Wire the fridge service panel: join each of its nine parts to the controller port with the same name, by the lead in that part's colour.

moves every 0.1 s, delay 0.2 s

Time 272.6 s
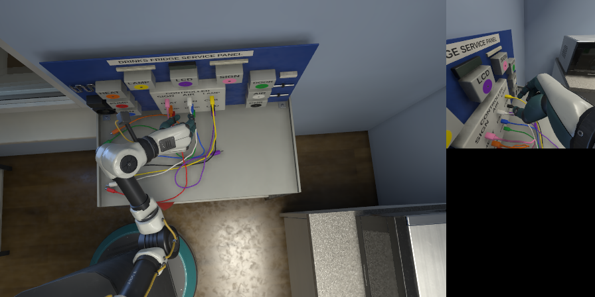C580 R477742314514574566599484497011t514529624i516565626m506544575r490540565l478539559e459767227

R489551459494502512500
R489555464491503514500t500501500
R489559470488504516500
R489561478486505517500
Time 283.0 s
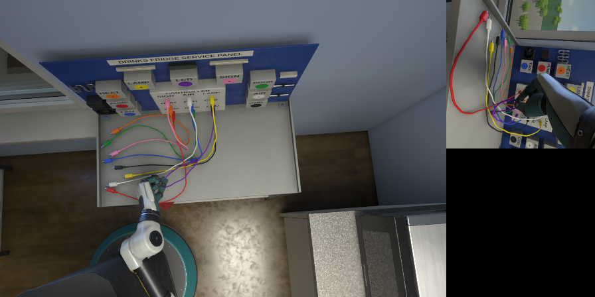C580 R458785277552562559427496568000t516541624i517551625m506545563r490543556l478542551e476768160

R524483500508517492500
R524484500509516492500
R522484500510515492500
R519485499510513492500
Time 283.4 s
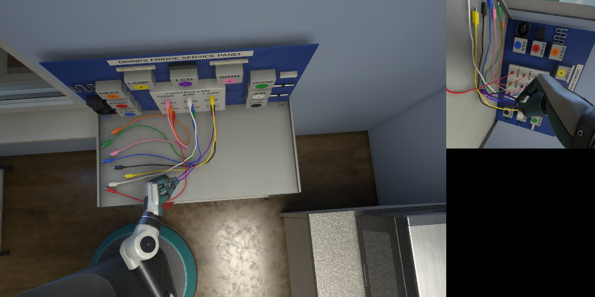C580 R469775276571549550446492584000t516541624i517551625m506545563r490543556l478542551e475769160

R513486499509510494500
R508489500506507496500
R504492500504504497500
R502495501502503498500
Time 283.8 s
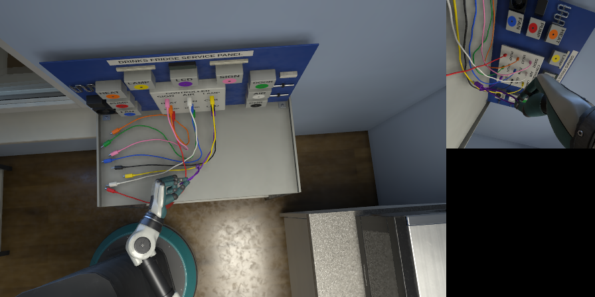C580 R477770275582537544459485590000t516541624i517551625m506545563r490543556l478542551e478768162

hold
hold
hold
hold
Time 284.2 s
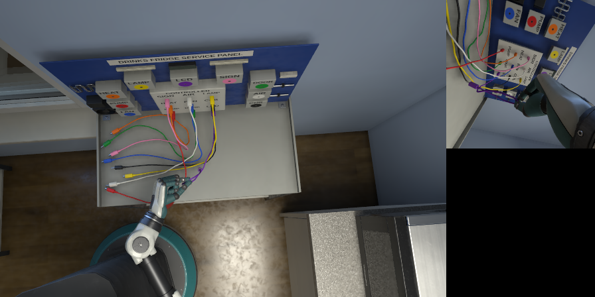C580 R478768275584534541462483591000t516541624i517551625m506545563r490543556l478542551e478768163

hold
R503499500500501500500
R508499500500503500500
R514499499500505500500
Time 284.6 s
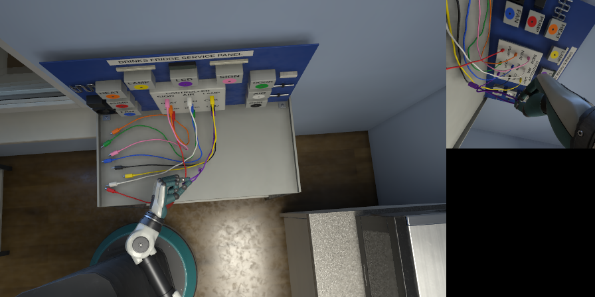C580 R478768275584534541462483591000t516541624i517551625m506545563r490543556l478542551e478768163

R520499500499507500500
R526498500499509499500
R530497501499511498500
R532497502498513496500
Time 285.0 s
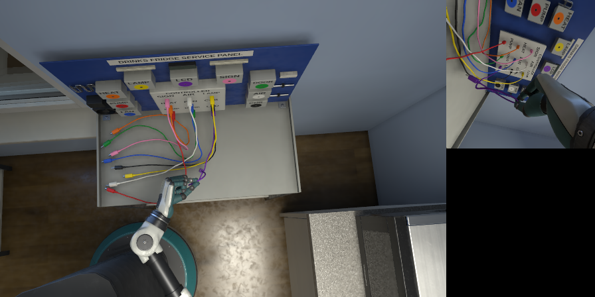C580 R485768274587534535469484594000t516541624i517551625m506545563r490543556l478542551e486765165

R533498503496513493500
R532499505494512491500
R532500506492512489500
R529500506492511489500
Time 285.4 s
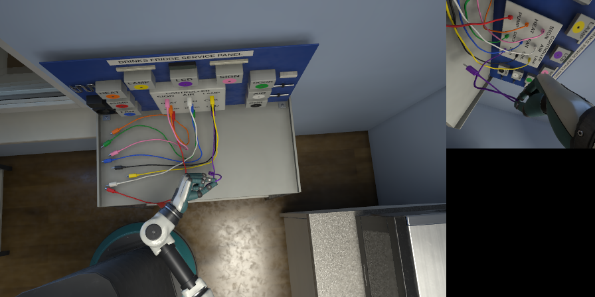C580 R497768274593531521482488598000t516542624i517551626m506545563r490543556l478542551e498758174

R526500505492510490500
R519499504494507493500
R512498503496505495500
R505498502
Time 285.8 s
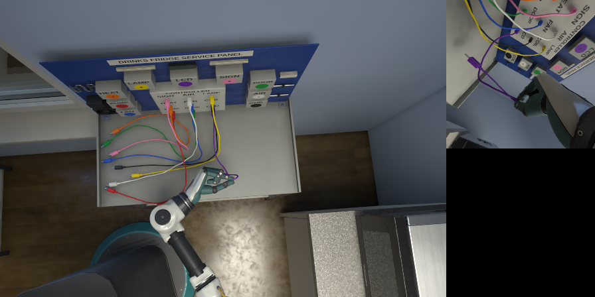C580 R511768276598517502498501600000t516542624i517551626m506545563r490543556l478542551e501755181

R502499501498501499500
R500499500
hold
hold
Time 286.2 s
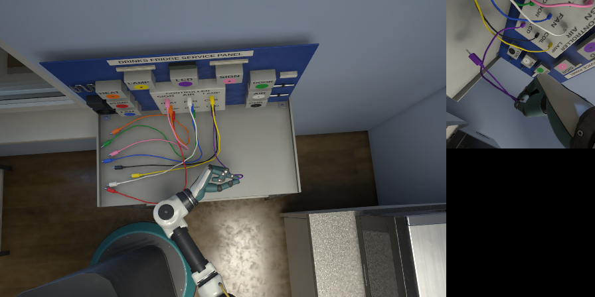C580 R514767276599514499501504600000t516542624i517551626m506545563r490543556l478542551e502754184

hold
hold
hold
R498503500500500502500
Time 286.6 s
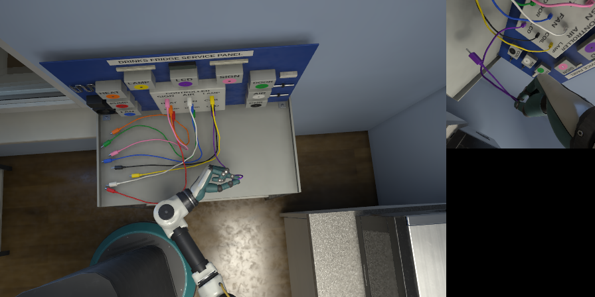C580 R514767276599514499501505600000t516542624i517551626m506545563r490543556l478542551e503754184

R497507499500500504500
R495513499500500508500
R492518498499499512500
R486522497498498514500
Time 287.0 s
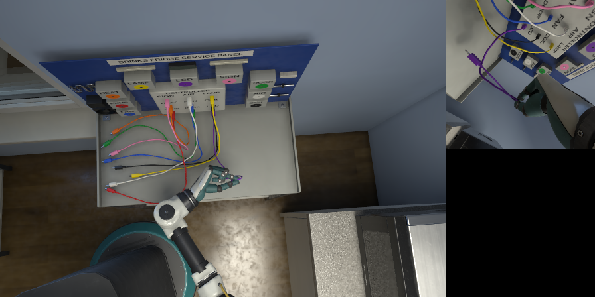C580 R514769276599517499501504600000t516542624i517551626m506545563r490543556l478542551e502754183

R480524496498496514500
R474522496498493513500
R471519495498491513500
R469517495498490512500
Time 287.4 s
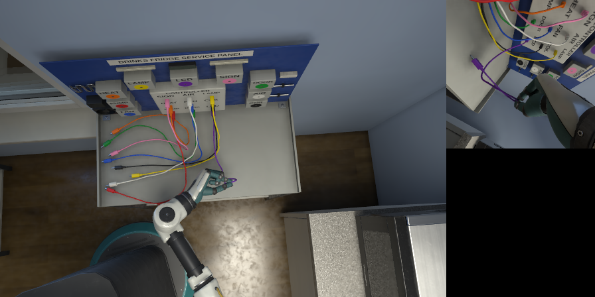C580 R508780274593536502496506600000t516542624i517551626m506545563r490543556l478542551e500757180

R468516495499489510500
R468516496499487510500
R468516497499486509500
R469517498498485509500
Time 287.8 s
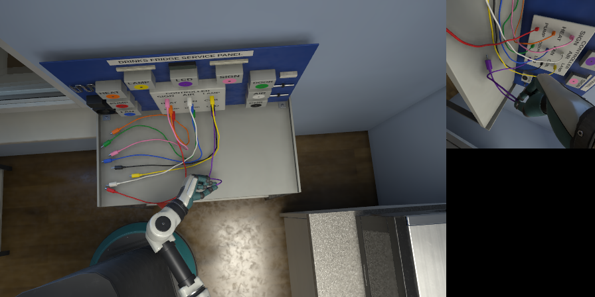C580 R497786273587548512483507598000t516542624i517551626m506545563r490543556l478542551e494761173

R469518498498484509500
R469517497499484509500
R469516496499483509500
R469516495498483509500
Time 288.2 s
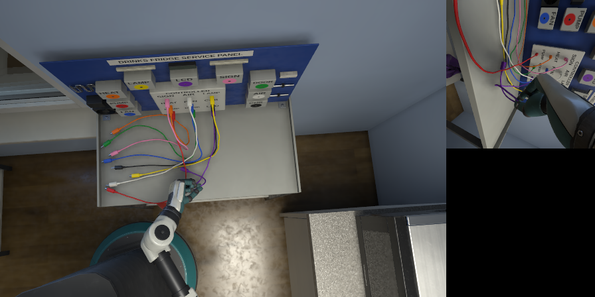C580 R483795272575560529460505591000t516542624i517551626m506545563r490543556l478542551e489762165

R469515495498482510500
R469514496498482510500
R468513496498481510500
R469510497498482510500
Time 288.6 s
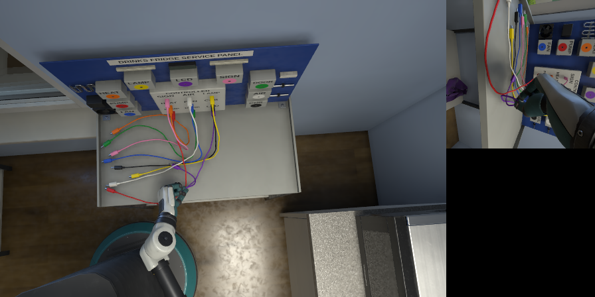C580 R472801271560568542442501581000t516542624i517551626m506545563r490543556l478542551e487761159

R469508498499482510500
R471505499500483509500
R473503499501485509500
R480500499501489507500
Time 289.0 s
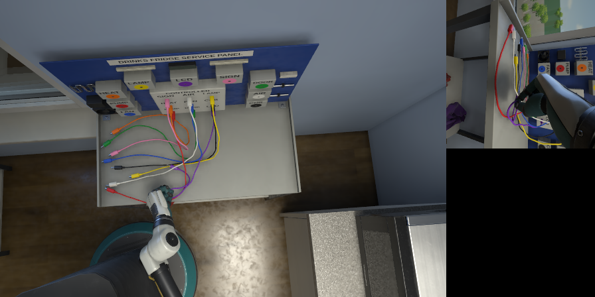C580 R459806270539575553424494564000t516542624i517551625m506545563r490543556l478542551e487760156

R486499499501492505500
R492499500501496503500
R495499500500498502500
R497499500500499501500
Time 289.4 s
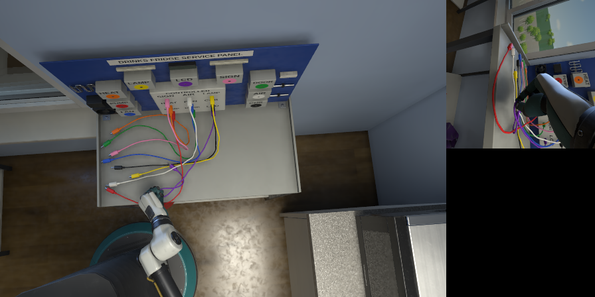C580 R450807269521577560415484550000t516541624i517551625m506545563r490543556l478542551e488760156

hold
R498499501
hold
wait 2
R501500501500502498500
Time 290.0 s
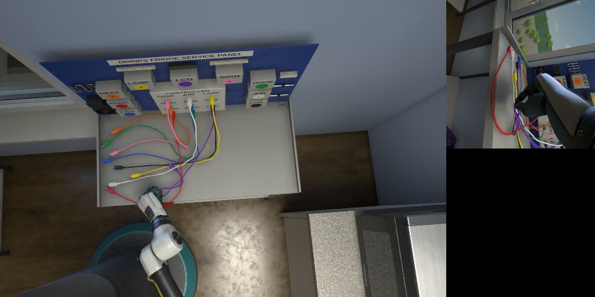C580 R450807269519577561414483549000t516541624i517551625m506545563r490543556l478542551e488760156

R505500502499504497500
R511501504499507495500
R516500505499510493500
R520499506499514492500
R523497506499516491500
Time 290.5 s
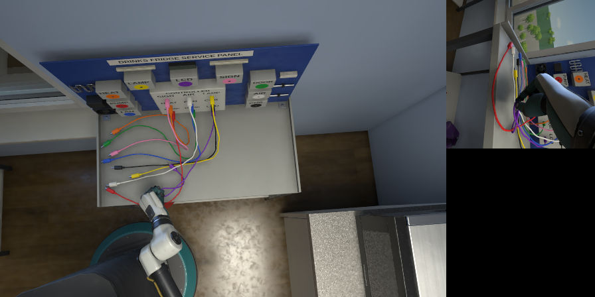C580 R452807270525577559416486553000t516541624i517551625m506545563r490543556l478542551e487760156

R526497505500517491500
R529498504501518490500
R533499504501517490500
R535500505501515490500
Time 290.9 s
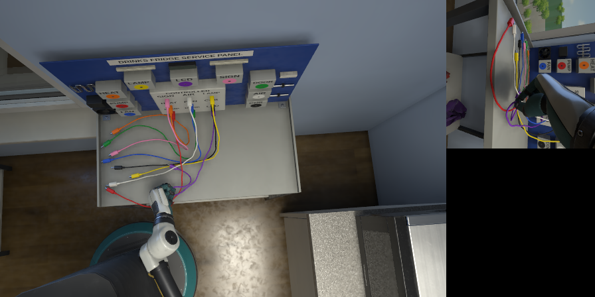C580 R461807271542574552426495567000t516541624i517551625m506545563r490543556l478542551e485762158

R536501505501513490500
R536502505501511491500
R536502506501509492500
R537502507501508492500
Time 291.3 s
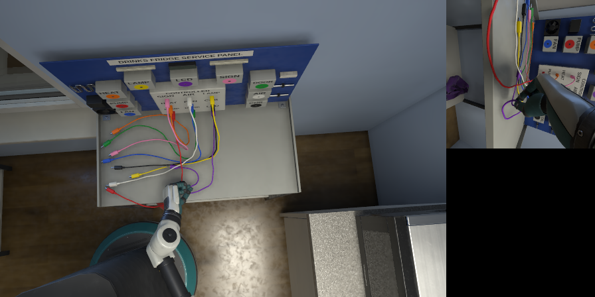C580 R477807273563566540444503583000t516542624i517551625m506545563r490543556l478542551e489761161

R536501509501508493500
R536501511501508494500
R535500513501508495500
R536501513501508496500
